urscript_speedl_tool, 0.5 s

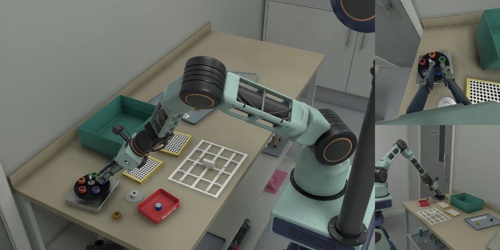R -291 955 1057, -68 72 15, 21 -1 98, 20. Base. Camera 1035, -1 59 81, 100 3 0

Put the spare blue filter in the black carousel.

speedl(in_tool([-0.011, 0.000, 0.011, 0.00, 0.00, 0.00]), a=5)
rq_move(231)
set_base([0.000, 0.000, 0.000])
